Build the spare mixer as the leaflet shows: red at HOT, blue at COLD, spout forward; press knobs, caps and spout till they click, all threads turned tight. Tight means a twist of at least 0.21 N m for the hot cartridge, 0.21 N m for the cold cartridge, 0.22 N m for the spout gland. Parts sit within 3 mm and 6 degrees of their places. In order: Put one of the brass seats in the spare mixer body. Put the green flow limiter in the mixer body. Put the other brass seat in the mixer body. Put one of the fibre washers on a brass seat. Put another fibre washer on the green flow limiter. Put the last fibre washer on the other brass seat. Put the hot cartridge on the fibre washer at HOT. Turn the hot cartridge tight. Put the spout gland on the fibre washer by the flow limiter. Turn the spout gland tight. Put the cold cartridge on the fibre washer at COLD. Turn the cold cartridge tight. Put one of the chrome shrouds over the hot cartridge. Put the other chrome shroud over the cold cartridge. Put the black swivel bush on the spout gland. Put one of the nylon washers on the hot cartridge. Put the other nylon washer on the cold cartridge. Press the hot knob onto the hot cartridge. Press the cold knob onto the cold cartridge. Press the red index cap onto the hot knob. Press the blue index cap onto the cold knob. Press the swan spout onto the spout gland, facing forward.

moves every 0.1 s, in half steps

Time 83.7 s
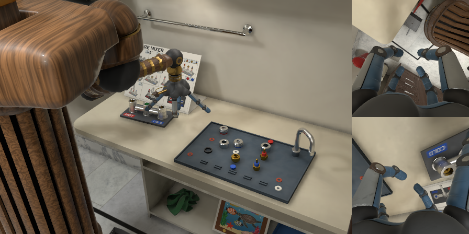C533 R489748640500600501513499599033t500474663i646500657m501526663r356500659e414669568 L367699617500600500578500437060t500540679i539500679m500460679r460500679e265638604

R583508425499490498500e530528496
R582508426499490498500e536528497
R582510426497490500500e542528497
R583510428500490500500e544528498
R577510433500490500500e543526496
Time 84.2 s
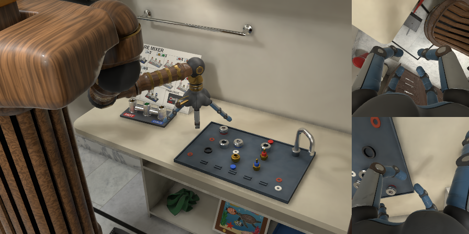C533 R512751620500600501503500600033t500474663i646500657m501526663r356500659e423677566 L367699617500600500578500437060t500540679i539500679m500460679r460500679e265638603

R567510440500490500500e540522496
R552510453499494498500e534516498
R538510464499496498500e524512498
R522510480
R510510490500498500500
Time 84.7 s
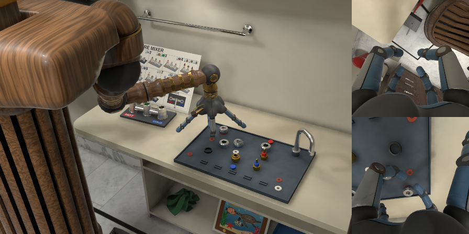C533 R525754609500600500497500600033t500474663i646500657m501526663r356500659e430681565 L367699617500600500578500437060t500540679i539500679m500460679r460500679e265638603

R502508496
hold
R502500499
hold
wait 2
R500510497
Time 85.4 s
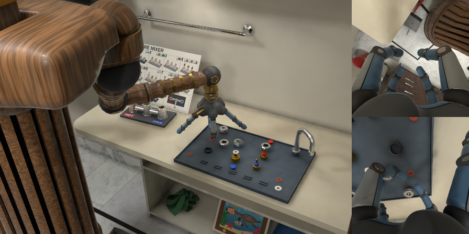C533 R525755609500600500496500600033t500474663i646500657m501526663r356500659e431682565 L367699617500600500578500437060t500540679i539500679m500460679r460500679e265638603

R500520497
R502528499
R502530499
R500530497
R500524497
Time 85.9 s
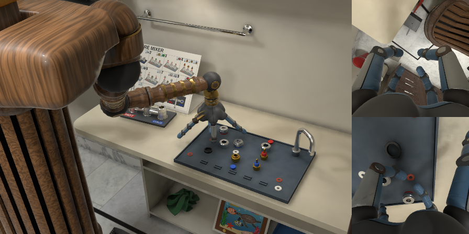C533 R525763609500600500496500600033t500474663i646500657m501526663r356500659e432684563 L367699617500600500578500437060t500540679i539500679m500460679r460500679e265638603

R499518498
R499510498
R500506497
hold
hold
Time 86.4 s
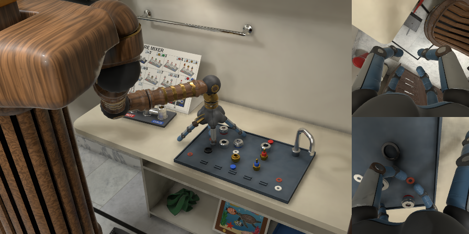C533 R525766609500600500496500600033t500474663i646500657m500526663r356500659e432686562 L367699617500600500578500437060t500540679i539500679m500460679r460500679e265638603

Rm499500500
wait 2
Rt500506500m500494500
Rt500511500m500489500
Rt500512500m500488500
Rt500502499i499500501m500497498r499500499
Rt500503497i495500504m500494496r503500502
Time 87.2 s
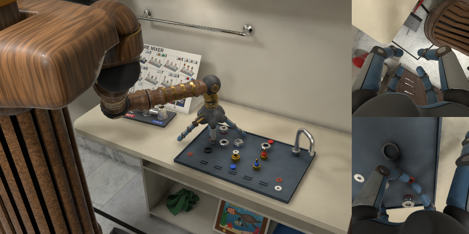C533 R525766609500600500496500600015t500483663i646500658m500518663r356500659e432686562 L367699617500600500578500437060t500540679i539500679m500460679r460500679e265638603

Ri492500506r507500505
Ri492500506r507500506
Ri492500506r505500504
Ri492500506
Ri492500505r504500503
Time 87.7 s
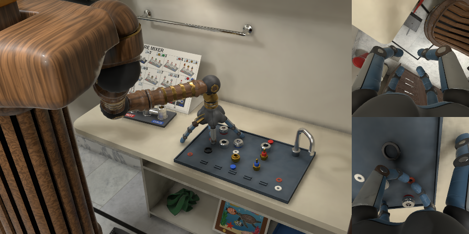C533 R525766609501600500496500600015t500483663i633500668m500517663r364500666e432686562 L367699617500600500578500437060t500540679i539500679m500460679r460500679e265638603

Ri492500505
R502496499i492500505
R502490499i492500504
R500484497e500488513
R500476497
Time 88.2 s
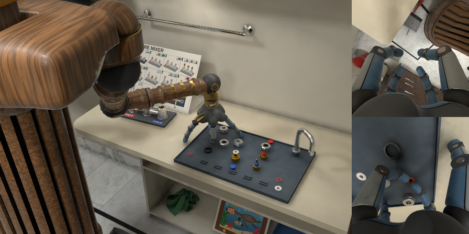C533 R525763609500600500496500600015t500483663i621500674m500517663r367500669e432685563 L367699617500600500578500437060t500540679i539500679m500460679r460500679e265638603

R493470503500502500500
R482468512
R465470523500502500500
R446476538500504500500
R429480550e462474507
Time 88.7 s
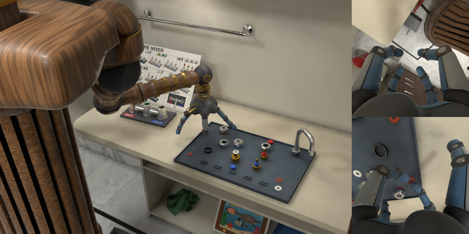C533 R515756616501600500499500600015t500483663i621500674m500517663r368500669e426681564 L367699617500600500578500437060t500540679i539500679m500460679r460500679e265638603

R422480556498504501500e458468508
R419480558e461472506
R417480560501504502500e463474505
R416480558501504502500e464472503
R419480558500504500500e468472505
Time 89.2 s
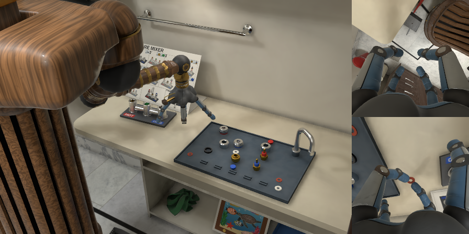C533 R492751633500600500503500600015t500483663i621500674m500517663r368500669e414674565 L367699617500600500578500437060t500540679i539500679m500460679r460500679e265638603

R417482560e474472506
R416484558501504502500e477472506
R416482558e479472509
R419482558501504502500e483470511
R419482558e489470512
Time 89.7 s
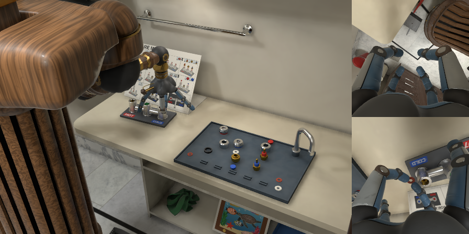C533 R469746650500600500506500600015t500483663i621500674m500517663r368500669e407666566 L367699617500600500578500437060t500540679i539500679m500460679r460500679e265638604

R417482557501504502500e493470513
R416484558500504500500e497470515
R417484560502504499500e502470519
R419486558503504500500e508470522
R419486558e515470524
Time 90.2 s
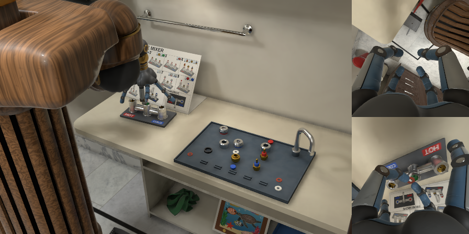C533 R446743666501600499510500599015t500483663i621500674m500517663r368500669e406658570 L367699617500600500578500437060t500540679i539500679m500460679r460500679e265638604

R422488556501502502500e523470525
R428492551501504502500e531472529
R442502539e534480526
R462514526
R479518512503502503500
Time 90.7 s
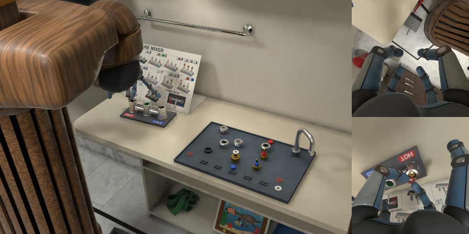C533 R430744678501600499512501599015t500483663i621500674m500517663r368500669e413652577 L367699617500600500578500437060t500540679i539500679m500460679r460500679e265638604

R494516502
R502510496
R502504496
hold
hold
R503498497
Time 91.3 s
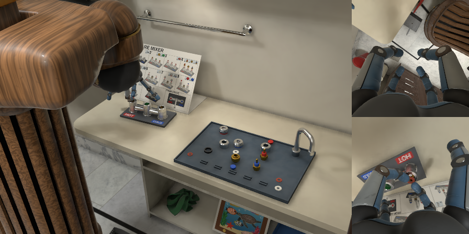C533 R430746678500600500513500599015t500483663i621500674m500517663r368500669e414653577 L367699617500600500578500437060t500540679i539500679m500460679r460500679e265638604

hold
hold
R502504496
R502512496
R502512496m502495496
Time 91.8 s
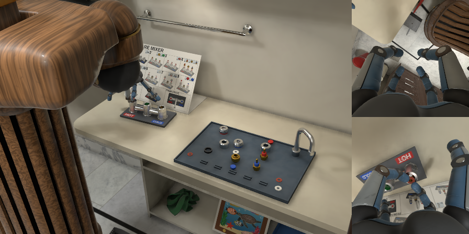C533 R430748679500600500513500599015t500483663i621500674m500517663r368500669e415653577 L367699617500600500578500437060t500540679i539500679m500460679r460500679e265638604

R502506496
R502502496
hold
hold
hold
Rt500502499m500497498
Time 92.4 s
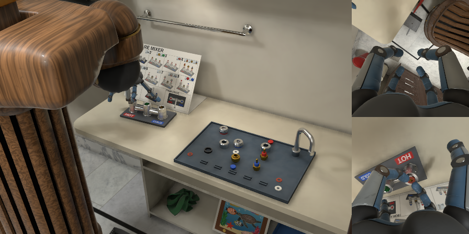C533 R430749679500600500513500599015t500483663i621500674m501517663r368500669e416654577 L367699617500600500578500437060t500540679i539500679m500460679r460500679e265638604

Rt500499500m500499500
Rm500501500
Rt500498500m500502500
Rt500497500m500503500
Rt500493500i511500494m500507500r494500495
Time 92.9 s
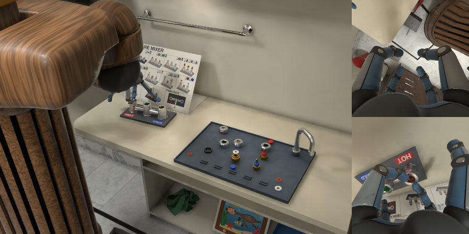C533 R430749679500600500513500599020t500480663i621500674m501520663r368500669e416654577 L367699617500600500578500437060t500540679i539500679m500460679r460500679e265638604

Rt500493500i514500492m499507500r493500495
Ri515500491r495500496
Ri513500491r495500496
Ri511500492r495500496
Ri507500494
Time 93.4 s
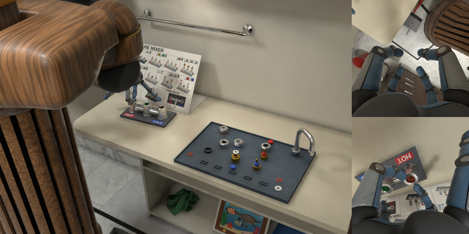C533 R430749679500600500513500599032t500474663i644500660m500526663r363500666e416654577 L367699617500600500578500437060t500540679i539500679m500460679r460500679e265638604

Ri504500497r495500496
Ri501500499r495500496
Ri504500496r495500496
Rr495500496
R501488494500502500500r495500495
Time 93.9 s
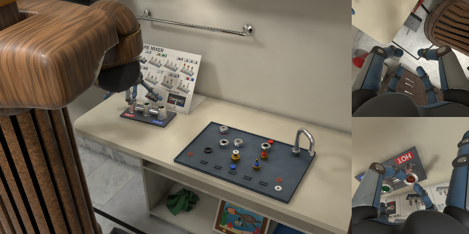C533 R430749678500600500513500599033t500474663i643500660m500526663r357500661e416654577 L367699617500600500578500437060t500540679i539500679m500460679r460500679e265638604

R501470494500506500500i504500496
R511462486502510499500r496500496
R535468467502516499500r497500497
R557482446500518500500e465510479
R572492434497520500500e471514474
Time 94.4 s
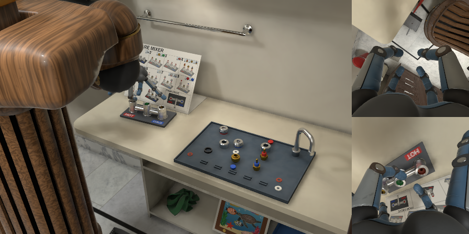C533 R439742671500600501526499597033t500474663i643500660m500526663r359500662e406654572 L367699617500600500578500437060t500540679i539500679m500460679r460500679e265638604

R579498426497522500500r497500497e478520476
R582500423499524498500e482522478
R580500424499524498500r497500497e489520483
R580502424497524500500r494500495e497520487
R583504425497524500500e504520492
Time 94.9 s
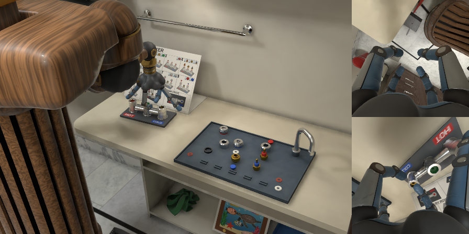C533 R460742650499600501547499588033t500474663i643500660m500526663r358500662e400660566 L367699617500600500578500437060t500540679i539500679m500460679r460500679e265638604

R582502426497522500500r495500496e505516493
R580502424497522500500r497500497e509516495
R580502424499524498500e513516497
R580504424499524498500e517514502
R582502426497522500500e521512506
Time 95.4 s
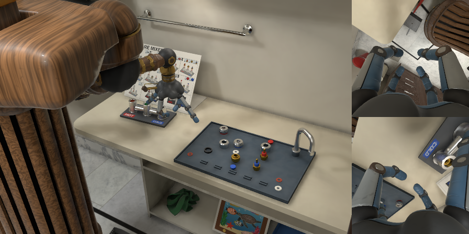C533 R482743631500600501565499576033t500474663i643500660m500526663r354500657e401665564 L367699617500600500578500437060t500540679i539500679m500460679r460500679e265638604

R582502426497522500500e525514508
R582502426499524498500e528512509
R580504424499524498500e532512510
R579504426500522500500e536512512
R579504426498522501500e541514513
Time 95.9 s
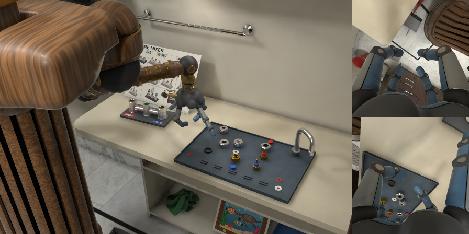C533 R504744611500600501580500560033t500474663i643500660m500526663r354500657e409668566 L367699617500600500578500437060t500540679i539500679m500460679r460500679e265638603

R580502427497522500500e545510515
R580502424499524498500e547510516
R580504424500524500500e551512515
R579504426500522500500e557510516
R580502427499522498500e559508516
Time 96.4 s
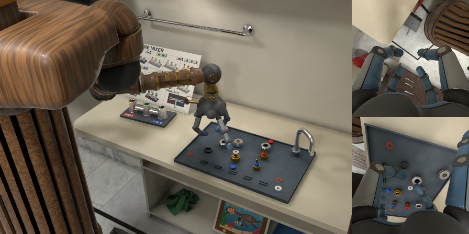C533 R526745591500600500591500542033t500474663i643500660m500526663r354500657e423671570 L367699617500600500578500437060t500540679i539500679m500460679r460500679e265638603

R579504426499524498500e564508515
R579504426500524500500
R579504426500522500500
R580504424499522498500
R580504424500522497500e578504507
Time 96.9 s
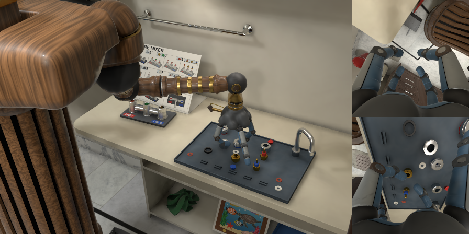C533 R548746571500600500598500521033t500474663i643500660m500526663r354500657e442674574 L367699617500600500578500437060t500540679i539500679m500460679r460500679e265638603

R580504427502524499500e580500507
R580506427500524500500e585502503
R579506426499522498500e586504498
R579506426500522497500
R579508426502522499500
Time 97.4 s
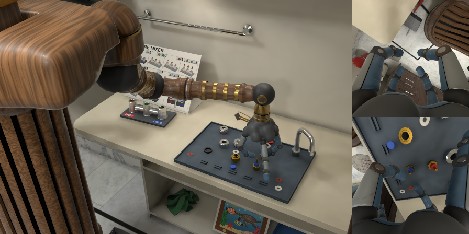C533 R570748551500600500600500499033t500474663i643500660m500526663r354500657e466674574 L367699617500600500578500437060t500540679i539500679m500460679r460500679e265638603

R576510428500522500500
R569512436499520498500e577498484
R555516450500516497500e560498485
R536520465500512497500e540502486
R521520478500508497500
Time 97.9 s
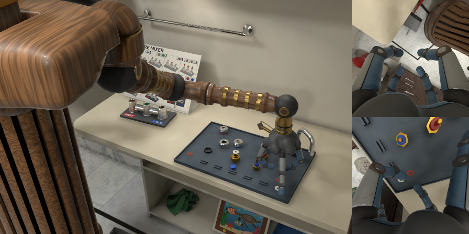C533 R585753538499600500599501483033t500474663i643500660m500526663r354500657e486674569 L368699617500600500578500437060t500540679i539500679m500460679r460500679e265638603

R508518491500506497500
R500512497
hold
R499502498500500500500
hold
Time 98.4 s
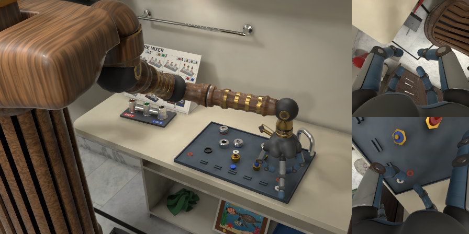C533 R585755537500600500598500481033t500474663i643500660m500526663r354500657e486675568 L367699617500600500578500437060t500540679i539500679m500460679r460500679e265638603

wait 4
R499500498
hold
R499500498
hold
hold
R500510497
R500520497
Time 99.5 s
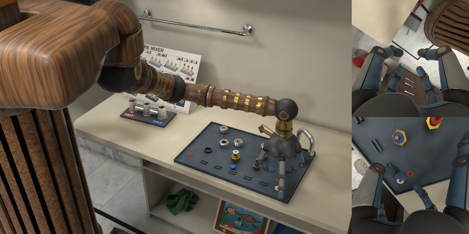C533 R585756537500600500598500481033t500474663i643500660m500526663r354500657e486675568 L367699617500600500578500437060t500540679i539500679m500460679r460500679e265638603

R500528497
R500530497
R500528497
R502526499
R500518497
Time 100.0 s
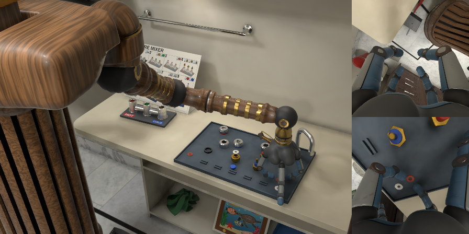C533 R585764537500600500598500481033t500474663i643500660m500526663r354500657e486679566 L367699617500600500578500437060t500540679i539500679m500460679r460500679e265638603

R500512497
hold
hold
R499500498
hold
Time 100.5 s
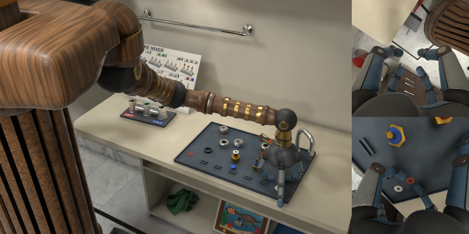C533 R585766537500600500598500481033t500474663i643500660m500526663r354500657e486679565 L367699617500600500578500437060t500540679i539500679m500460679r460500679e265638603

hold
R502500499t500502500i503500497m500498500
R502502499t500508500m500492500
Rt500512500m500488500
Rt500506500m500495500
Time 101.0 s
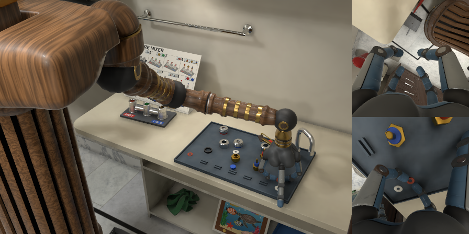C533 R585766537500600500598500481015t500483663i642500661m500518663r354500657e486679565 L367699617500600500578500437060t500540679i539500679m500460679r460500679e265638603

Rt500502499i502500498m500496498r503500502
Rt500502498i498500502m500495497r507500506
Ri495500504r508500506
Ri494500504r508500506
Ri494500505r508500506
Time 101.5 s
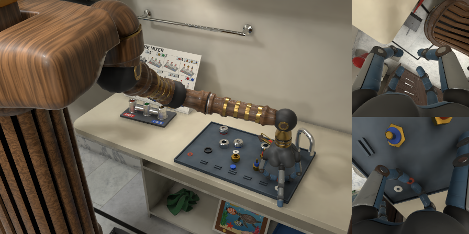C533 R585766537500600500598500481015t500483662i638500664m500517662r363500665e486679565 L367699617500600500578500437060t500540679i539500679m500460679r460500679e265638603

Ri492500506r508500505
R499500498r508500505
R499494498i494500504r508500505
R500488497498498501500
R500480497498496501500t500503498i495500503r506500503e503490507
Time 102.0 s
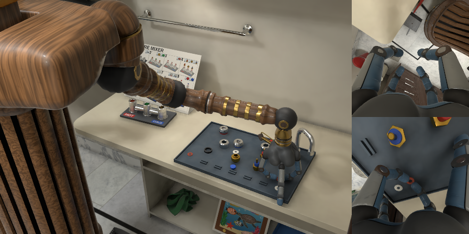C533 R585764537500600500598500482015t500483662i632500669m500517663r374500672e486679565 L367699617500600500578500437060t500540679i539500679m500460679r460500679e265638603

R500472497500494500500i494500504r505500503e502488509
R500458497500492500500i494500504e499488508
R496448501498490501500e496486511
R477446519498488501500e474486519
R457454540500484500500e451490525
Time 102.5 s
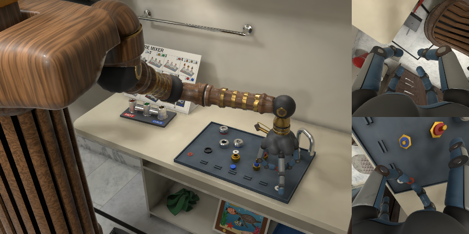C533 R582752540500600500600500492015t500483662i625500673m500517663r379500674e483675569 L368699617500600500578500437060t500540679i539500679m500460679r460500679e265638603

R439466558500482500500e429494524
R426478568498480501500e418496520
R423486573498480501500e415496515
R424490572501480502500e416496511
R424492572501480502500e418496507
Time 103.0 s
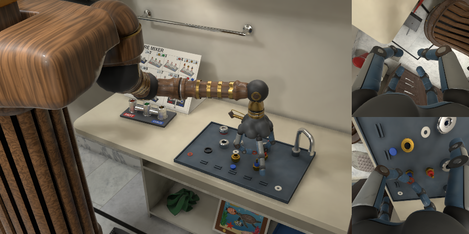C533 R561747560501600500599499511015t500483662i625500673m500517663r379500674e460674574 L367699617500600500578500437060t500540679i539500679m500460679r460500679e265638603

R423494573500480503500e419494504
R423494573500480503500e422492502
R423494573501480502500e425490499
R424496572501480502500e428490497
R424496572498480501500
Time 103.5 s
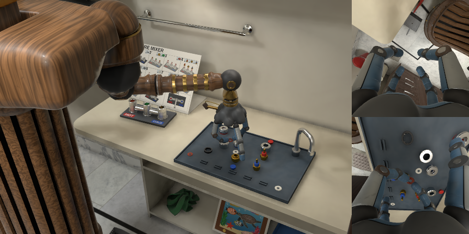C533 R540745580501600500596499529015t500483662i625500673m500517663r379500674e438673574 L367699617500600500578500437060t500540679i539500679m500460679r460500679e265638603

R424496572498480501500
R423496573501480502500
R423498573501480502500e444486491
R423498573501480502500e448482493
R423496573501480502500
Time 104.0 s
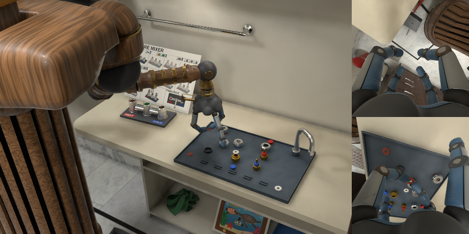C533 R518745601500600500588500547015t500483662i625500673m500517663r379500674e420670570 L367699617500600500578500437060t500540679i539500679m500460679r460500679e265638603

R424496572501480502500
R424498572501480502500
R424498572501480502500e465484492
R423498573501480502500e469482494
R423498573501480502500e473486496
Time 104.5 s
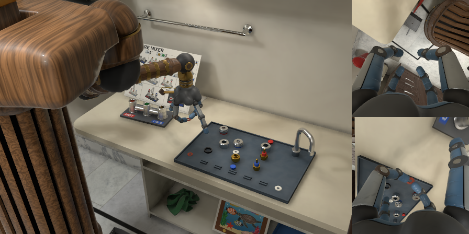C533 R497744622500600500578500563015t500483662i625500673m500517663r379500674e409667567 L367699617500600500578500437060t500540679i539500679m500460679r460500679e265638603

R423498573500480500500e477486498
R424496572500480500500e482484500
R423496573503480500500e487486500
R424498572503480500500e493486503
R423498570501480502500e496484508
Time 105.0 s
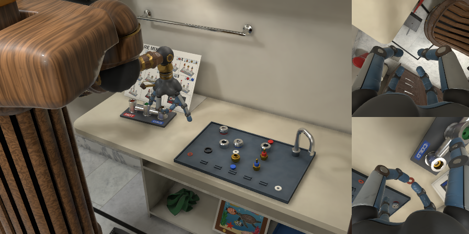C533 R475744642500600499564500577015t500483662i625500673m500517663r379500674e404663567 L367699617500600500578500437060t500540679i539500679m500460679r460500679e265638604

R423498573501480502500e502484512
R424498572503480500500e506484513
R426498570503480500500e513484516
R429498565501482502500e518482519
R439500558501484502500e522482521
